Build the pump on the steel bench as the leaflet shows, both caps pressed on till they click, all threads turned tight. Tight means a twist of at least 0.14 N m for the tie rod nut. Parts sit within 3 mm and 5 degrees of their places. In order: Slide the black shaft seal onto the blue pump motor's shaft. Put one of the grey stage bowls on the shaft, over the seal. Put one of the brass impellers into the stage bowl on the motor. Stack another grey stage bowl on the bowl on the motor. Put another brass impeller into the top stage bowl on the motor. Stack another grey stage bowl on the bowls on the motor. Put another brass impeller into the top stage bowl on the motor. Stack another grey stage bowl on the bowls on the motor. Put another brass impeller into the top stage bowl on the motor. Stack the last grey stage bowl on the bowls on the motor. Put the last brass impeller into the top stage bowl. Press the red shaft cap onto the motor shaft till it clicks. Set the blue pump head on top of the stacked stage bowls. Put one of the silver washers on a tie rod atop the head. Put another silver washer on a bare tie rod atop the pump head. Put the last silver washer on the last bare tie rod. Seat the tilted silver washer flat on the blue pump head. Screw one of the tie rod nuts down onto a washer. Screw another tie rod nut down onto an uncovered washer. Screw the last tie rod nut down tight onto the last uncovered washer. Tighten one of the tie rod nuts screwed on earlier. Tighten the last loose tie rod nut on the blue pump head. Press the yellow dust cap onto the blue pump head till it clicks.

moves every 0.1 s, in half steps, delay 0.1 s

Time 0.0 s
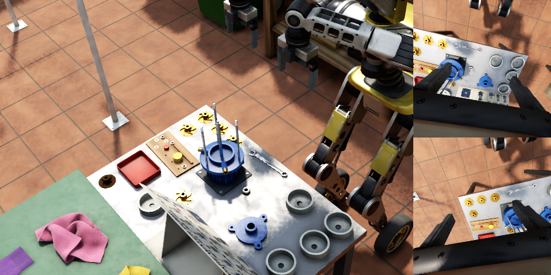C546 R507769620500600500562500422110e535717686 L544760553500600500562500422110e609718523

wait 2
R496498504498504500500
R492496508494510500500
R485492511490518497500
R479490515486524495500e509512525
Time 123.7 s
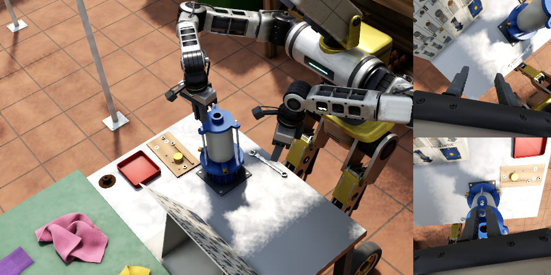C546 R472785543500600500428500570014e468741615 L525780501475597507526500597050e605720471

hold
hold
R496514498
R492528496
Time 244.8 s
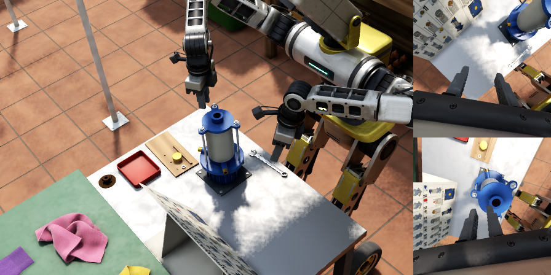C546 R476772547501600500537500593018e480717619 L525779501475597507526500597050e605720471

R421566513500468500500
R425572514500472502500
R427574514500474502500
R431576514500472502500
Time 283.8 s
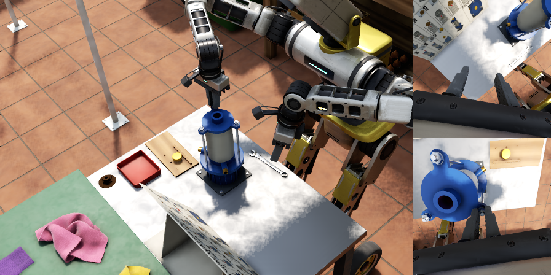C546 R481794568500600500437500577012e473735640 L525780501475597507526500597050e605720471

R500500500500608500500e506486498
R500500500500606498500
R500500500500606500500
R500500500500608500500e508482498
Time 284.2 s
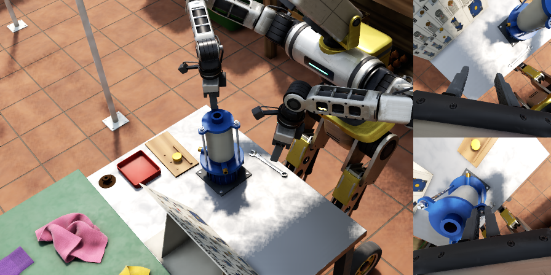C546 R481794568500600500512500599012e474732640 L525780501475597507526500597050e605720471

R500500500500608500500
R500500500500606500500
R500500500500598500500
R500500500500562500500e506486498
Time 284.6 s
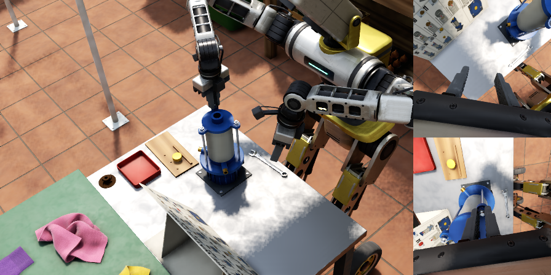C546 R481794568500600500580500560012e476729639 L525779501475597507526500597050e605720471

R500500500500524500500
R500500500500504500500
hold
R500500500500498500510
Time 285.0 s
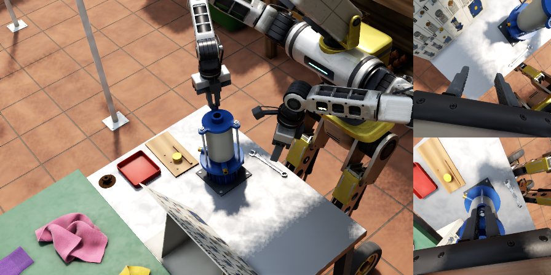C546 R481794568500600500594500535012e477727639 L525779501475597507526500597050e605720471

R500500500500500500506
hold
hold
R500500500500492500500
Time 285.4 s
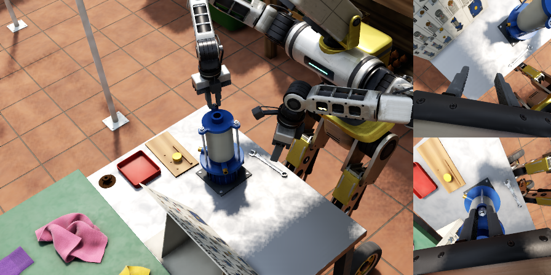C546 R481794568500600500593500536018e477727639 L525779501475597507526500597050e605720471

R500500500500454500500
R500500500500414500500
R500500500500398500500
R500500500500394500500e494512502
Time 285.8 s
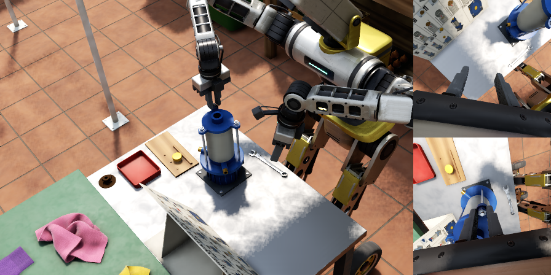C546 R482794568500600500577500564018e476729639 L525779501475597507526500597050e605720471

R500500500500392500500
R500500500500392500500
R500502500500394500500
R500500500500394500500e496510500
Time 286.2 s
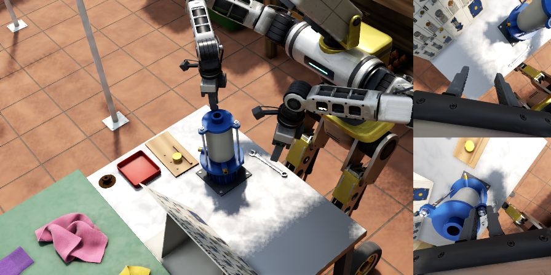C546 R482794568500600500517500599018e474732639 L525779501475597507526500597050e605720471

R500500500500392500500
R500500500500392500500
R500500500500394500500e496512500
R500500500500394500500
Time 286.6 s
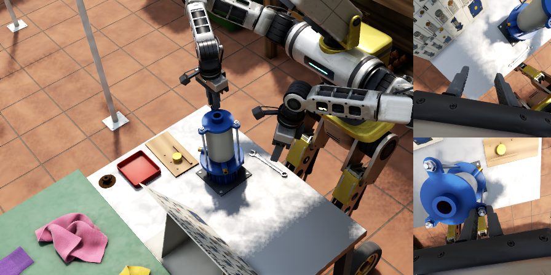C546 R482794568500600500433500574018e473735639 L525779501475597507526500597050e605720471

R500500500500392500500
R500500500500392500500e496508500
R500500500500394500500
R500500500500394500500
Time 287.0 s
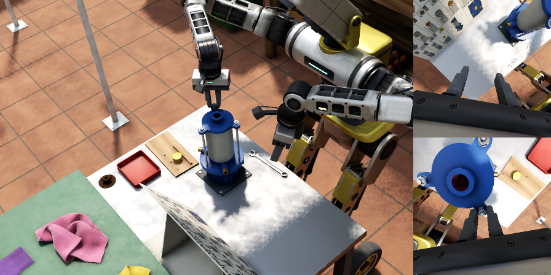C546 R481794568500600500400500503018e472738639 L525779501475597507526500597050e605720471

R500502500500394500500
R500500500500392500500e498508500
R500500500500392500500
R500500500500394500500
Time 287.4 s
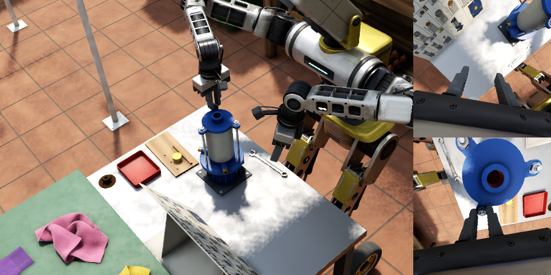C546 R482794568500600500428500430018e471740639 L525780501475597507526500597050e605720471

R500500500500394500500e498506500
R500500500500392500500
R500500500500392500500
R500500500500394500500
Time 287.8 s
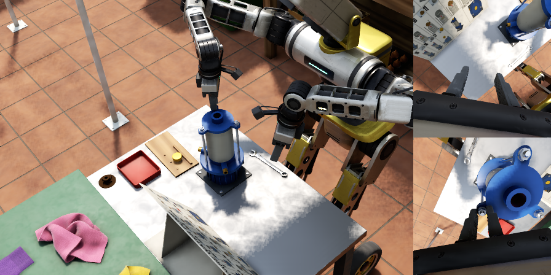C546 R482794568500600500501500400018e470742639 L525779501475597507526500597050e605720471

R500500500500394500500e500502498
R500500500500400500500
R500500498500436500500
hold
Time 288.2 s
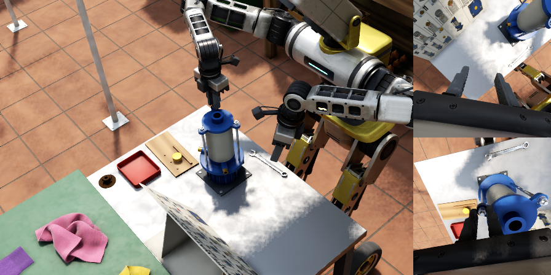C546 R482794568500600500571500430018e470744639 L525780501475597507526500597050e605720471

R500500500
R500500500500500500482
hold
R500500500
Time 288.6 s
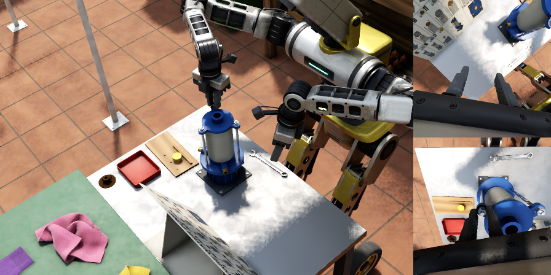C546 R481794568500600500578500437012e470744639 L525779501475597507526500597050e605720471

hold
R500500500500508500500
R500500500500544500500
R500500500500584500500
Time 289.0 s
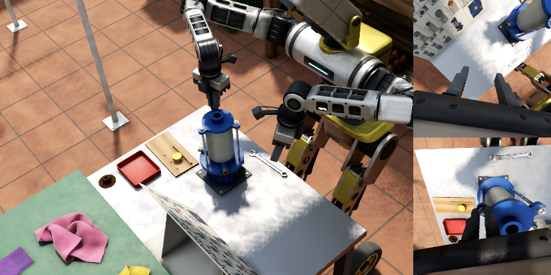C546 R481794568500600500576500435012e470744639 L525779501475597507526500597050e605720471

R500500500500602500500e504486500
R500500500500606500500
R500500500500606500500
R500500500500606500500
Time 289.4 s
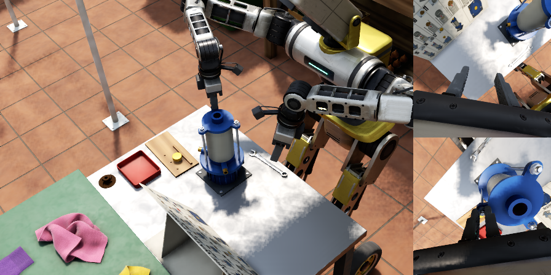C546 R481794568500600500507500400012e470742639 L525779501475597507526500597050e605720471

R500500500500606500500
R500500500500606500500e504486500
R500500500500606500500
R500500500500606500500
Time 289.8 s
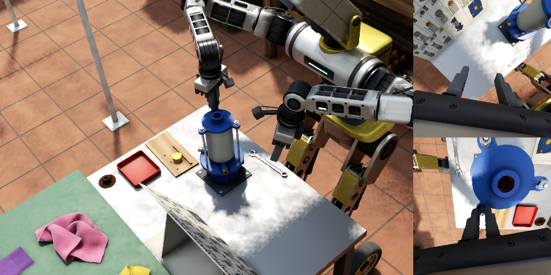C546 R481794568500600500434500425012e471741639 L525779501475597507526500597050e605720471

R500500500500606500500e504488500
R500500500500606500500
R500500500500606500500
R500500500500606500500e506486500
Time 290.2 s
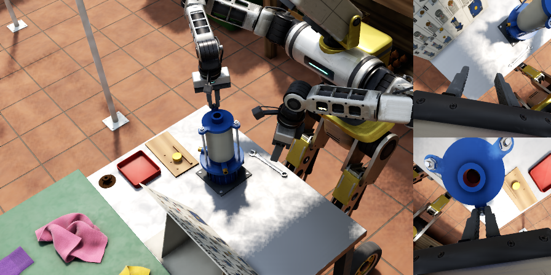C546 R481794568500600500400500495012e472738639 L525779501475597507526500597050e605720471

R500500500500606500500
R500500500500606500500
R500500500500606500500
R500500500500606500500e506484500
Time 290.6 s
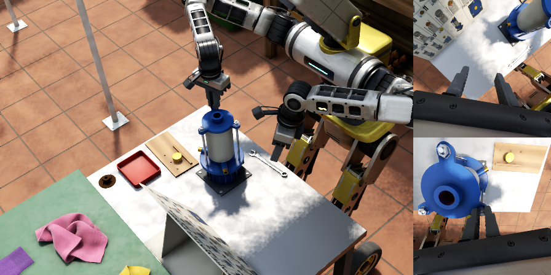C546 R482794568500600500427500568012e473736639 L525779501475597507526500597050e605720471

R500500500500606500500
R500500500500606500500
R500500500500606500500
R500500500500606500500e508482498
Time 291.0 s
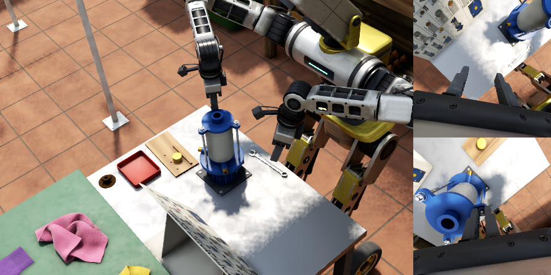C546 R482794568500600500498500600012e474733639 L525779501475597507526500597050e605720471

R500500500500606500500
R500500500500606500500
R500500500500606500500
R500500500500600500500e508482498
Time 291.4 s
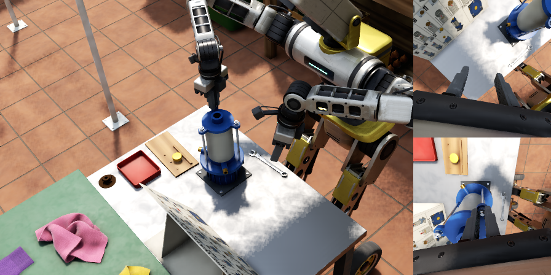C546 R482794568500600500569500572012e475730639 L525779501475597507526500597050e605720471

R500500500500562500500
R500500500500522500500
hold
R500500500500502500500
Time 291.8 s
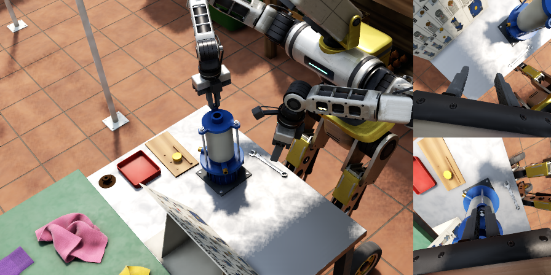C546 R482794568500600500591500542012e476728639 L525779501475597507526500597050e605720471

hold
R500500500500502500510
R500500500500500500506
R500500500500492500500
R500500500500456500500
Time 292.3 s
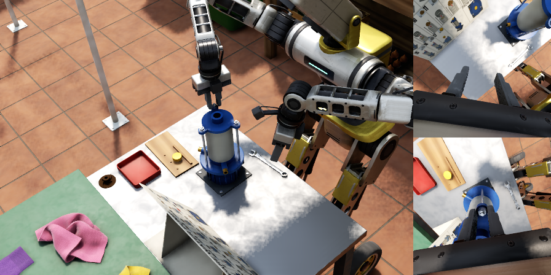C546 R482794568500600500591500541018e476728639 L525779501475597507526500597050e605720471

R500500500500418500500
R500500500500400500500
R500500500500396500500e496510502
R500500500500396500500
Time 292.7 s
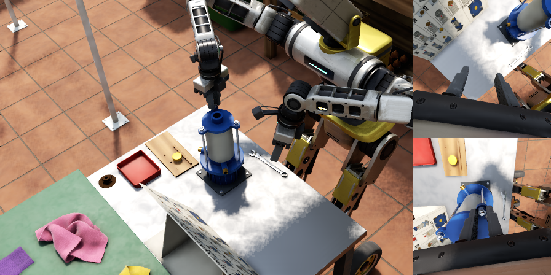C546 R482794568500600500559500581018e475731639 L525779501475597507526500597050e605720471

R500500500500396500500
R500500500500396500500
R500500500500396500500e496510500
R500500500500396500500
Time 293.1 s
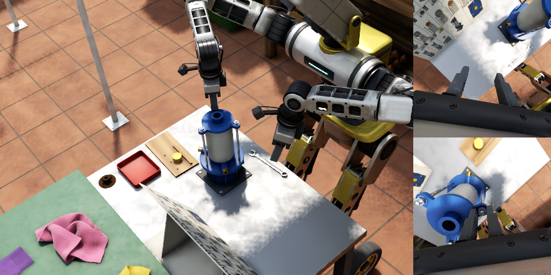C546 R482794568500600500485500599018e473734639 L525779501475597507526500597050e605720471

R500500500500396500500
R500500500500396500500
R500500500500396500500e496508502
R500500500500394500500
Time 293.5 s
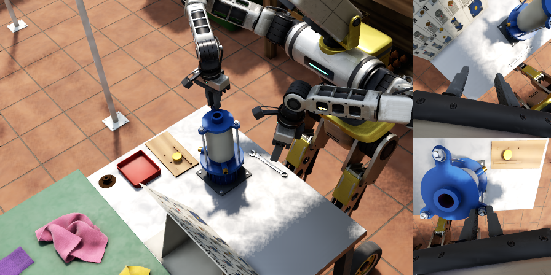C546 R482794568500600500420500559018e472737639 L525779501475597507526500597050e605720471

R500500500500394500500
R500502500500396500500e496512502
R500500500500404500500
R500500500500440500500
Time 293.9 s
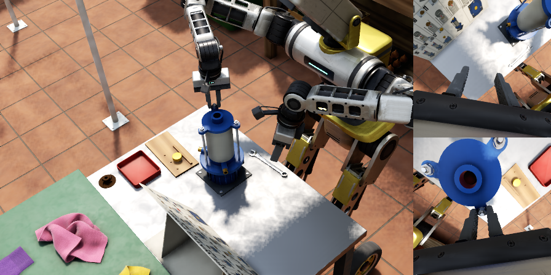C546 R482794568500600500401500485018e471739639 L525780501475597507526500597050e605720471

R500500500500478500500
hold
R500500500500500500482
hold
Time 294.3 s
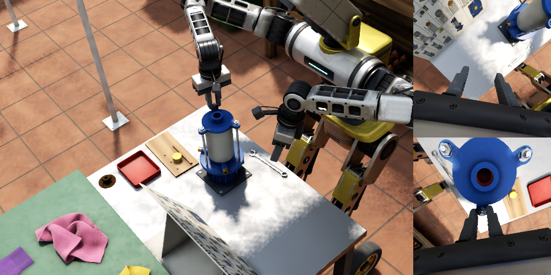C546 R482794568500600500409500458018e471740639 L525779501475597507526500597050e605720471

R500500500
hold
R500500500500506500500
R500500500500532500500
R500500500500562500500e504490502
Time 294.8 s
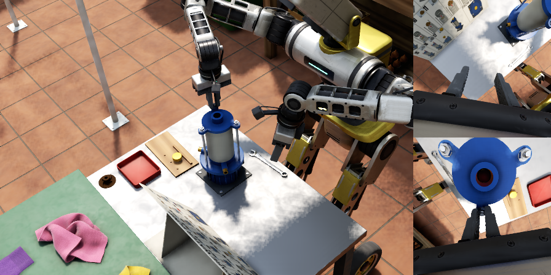C546 R481794568500600500409500460012e471740639 L525779501475597507526500597050e605720471

R500500500498576500500
R500500500498572500500
R500500500500546500500
hold
